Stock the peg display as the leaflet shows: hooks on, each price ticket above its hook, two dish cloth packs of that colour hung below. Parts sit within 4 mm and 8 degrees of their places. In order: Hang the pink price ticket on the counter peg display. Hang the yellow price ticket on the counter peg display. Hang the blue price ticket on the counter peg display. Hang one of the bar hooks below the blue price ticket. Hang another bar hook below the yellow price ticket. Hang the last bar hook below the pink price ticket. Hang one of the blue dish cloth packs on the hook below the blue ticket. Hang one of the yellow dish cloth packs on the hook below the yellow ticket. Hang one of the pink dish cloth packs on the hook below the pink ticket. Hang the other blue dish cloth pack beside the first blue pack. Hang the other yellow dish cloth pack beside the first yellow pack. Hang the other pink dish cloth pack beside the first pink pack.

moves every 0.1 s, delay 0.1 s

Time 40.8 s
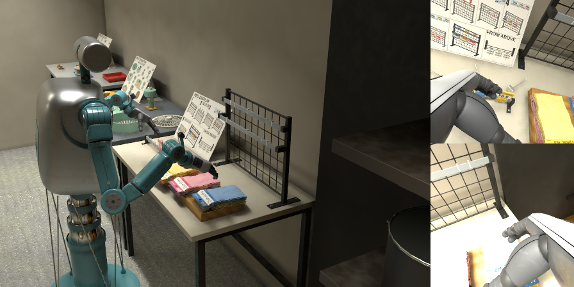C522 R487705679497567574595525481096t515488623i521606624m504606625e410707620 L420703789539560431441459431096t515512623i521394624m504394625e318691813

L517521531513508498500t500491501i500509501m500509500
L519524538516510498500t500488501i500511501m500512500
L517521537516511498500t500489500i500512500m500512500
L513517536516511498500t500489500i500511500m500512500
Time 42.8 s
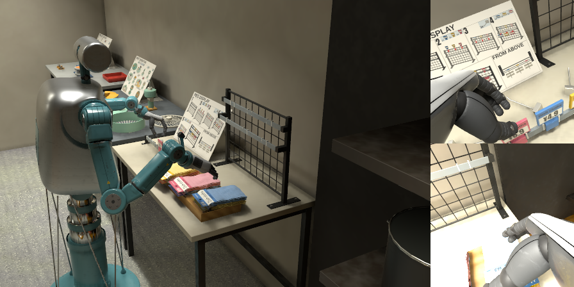C522 R487705679497567574595525481096t515488623i521606624m504606625e410707620 L428723830523592468412505452022t515472625i521434625m504435625e324680824

L500516499
L500515499
L500510500
L500505500
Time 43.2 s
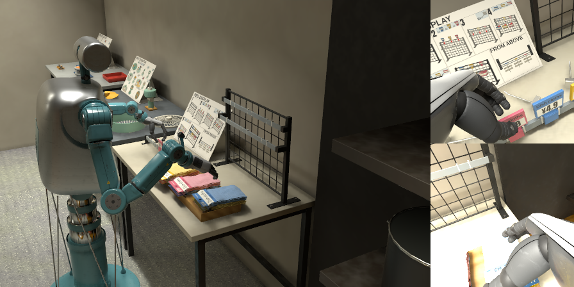C522 R487705679497567574595525481096t515488623i521606624m504606625e410707620 L428730830523592468413505451023t515472625i521434625m504435625e324683822

hold
hold
Lt500494500i500505500m500504500
hold
Li500506500m500504500
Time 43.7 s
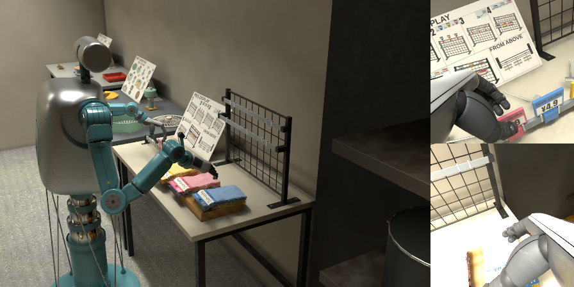C522 R487705679497567574595525481096t515488623i521606624m504606625e410707620 L428730830523592469413505451021t515471625i521435626m504435625e324684822

L500501500t500495500i500506500m500504500
Lt500495500i500506500m500504500
Lt500495500i500506500m500504500
Lt500495500i500506500m500505500
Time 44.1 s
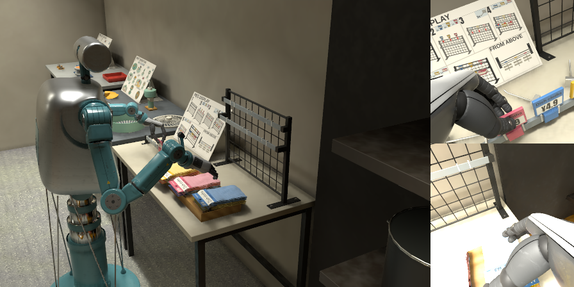C522 R487705679497567574595525481096t515488623i521606624m504606625e410707620 L428731830523592469413505451008t515464625i521442626m504441625e324684822

Lt500495499i500506499m500505500
Lt500500499i500501499m500505500
Lt500496499i500503499m500500499
Lt500491497i499506498m500500499
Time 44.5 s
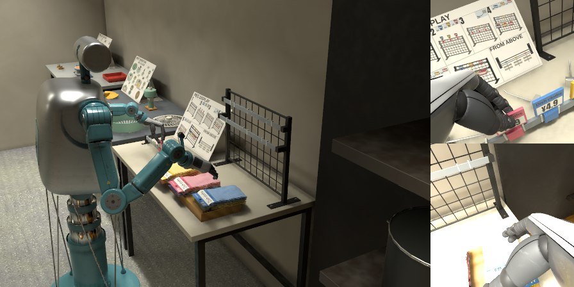C522 R487705679497567574595525481096t515488623i521606624m504606625e410707620 L428731830523592469413505451002t515463625i521446626m504445626e324684822

Lt501485496i499510497m500501499
Lt501484495i499512496m500504499
Lm500504498
Lm500504498
hold
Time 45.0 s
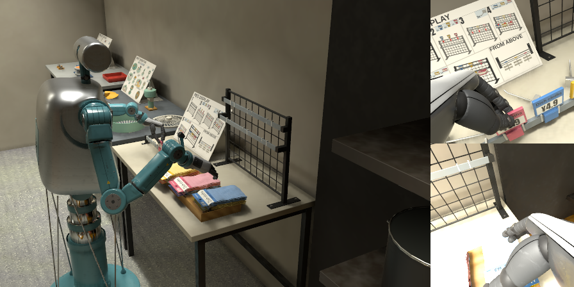C522 R487705679497567574595525481096t515488623i521606624m504606625e410707620 L428731830523592469413505451000t515461625i522447626m504445625e324684822

hold
L500492500
L500483500
L500477500
L501473500
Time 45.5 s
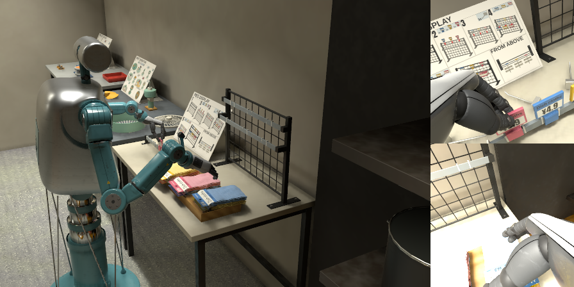C522 R487705679497567574595525481096t515488623i521606624m504606625e410707620 L428727830523592468413505451000t515461625i522447626m504445625e324682823

L507465500
L515458500500499500500
R500500500 L523455500
L525458500500499500500
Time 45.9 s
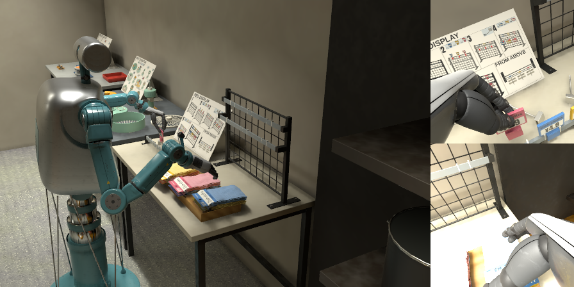C522 R487705679497567574595525481096t515488623i521606624m504606625e410707620 L431713830523592469413505451000t515461625i522447626m504445625e326677827

L517473500500499500500
L506490500
hold
L500500500
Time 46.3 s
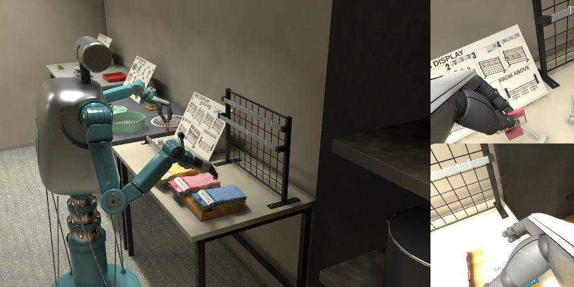C522 R487705679497567574595525481096t515488623i521606624m504606625e410707620 L438702830523592469414505450000t515461625i522447626m504445625e335676830

hold
B500498500
B502492499
Lt503485494 B504484498
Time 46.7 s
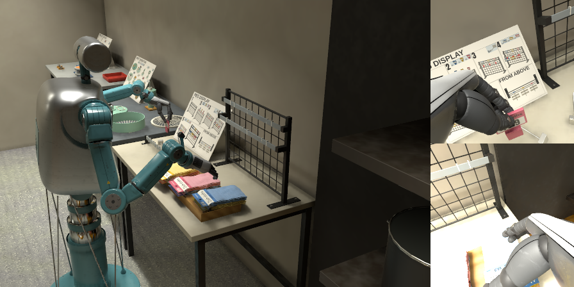C522 R487705678497567574595525481096t515488623i521606624m504606625e410707620 L438702830524592469414505450000t515461625i522447626m504445625e335676829

B505475496
B507467495
B508459494
B510453493
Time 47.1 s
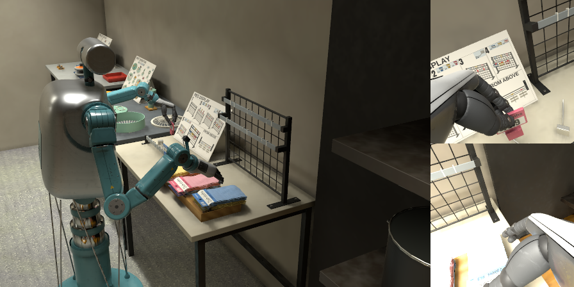C522 R494705666498567574595525480096t515488623i521606624m504606625e415707611 L447702818523592469413505451000t515461624i522447626m504445625e342676821

B511447493
B512442492
B512438491
B513436491
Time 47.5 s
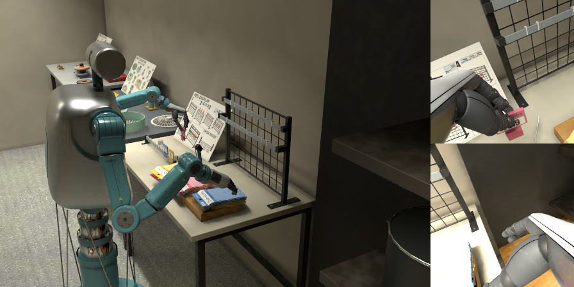C522 R507705642500567574594525478096t515488623i521606624m504606625e426707590 L464702795523592468412505453000t515461624i522447626m504445625e358676802

B513434491
B514433490
B514433490
B513435491
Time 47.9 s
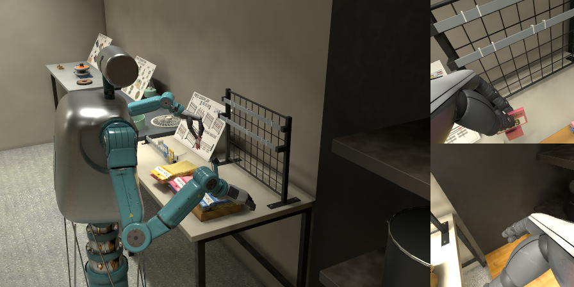C522 R522705612502567574594525475096t515488623i521606624m504606625e439707563 L483702767522592468411505456000t515461624i522447626m504445625e377676777

B512438491
B512441491
B511446492
B510451493
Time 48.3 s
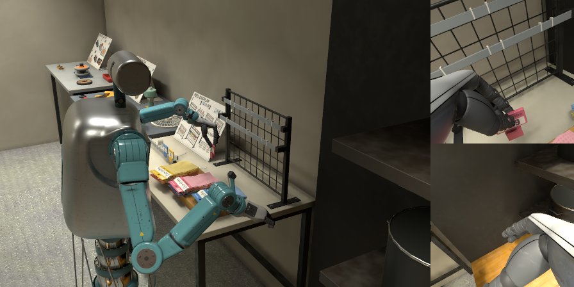C522 R535705585504567574593525473096t515488623i521606624m504606625e451707536 L500701740521592467409505458000t515461624i522447626m504445625e395676752

B509458494
B507465495
B506472496
B504480497
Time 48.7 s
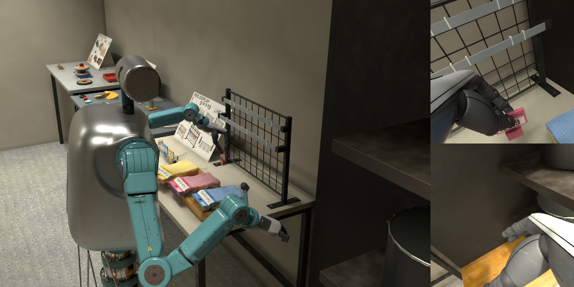C522 R543705566505567574592525471096t515488623i521606624m504606625e459707518 L511702722520592467409505460000t515461624i522447626m504445625e407676735

B502489499
hold
hold
hold
